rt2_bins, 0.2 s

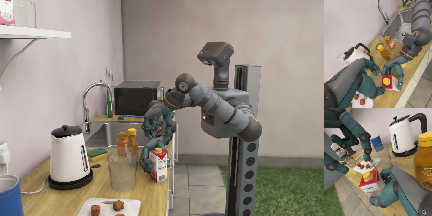R 452 275 52, 1 87 -49, 100 -1 0, 50, tips 16 11 125, 21 75 125, 4 77 125, -12 75 122, -28 75 109. L 448 278 163, 0 0 -100, -69 72 0, 40, tips 15 -19 124, 24 -74 125, 6 -74 125, -10 -40 66, -22 -39 60. Camera 700 1120 474, -29 -93 -23, -95 30 0

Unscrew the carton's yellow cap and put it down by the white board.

0 128 128 128 128 128 128 172 128 138 126 128 123 127 128 126 127 128 128 128 128 128 128 128 128 125 128 128 128 149 128 128 128 128 128 128 128 128 128 128 128 128 128 128 128
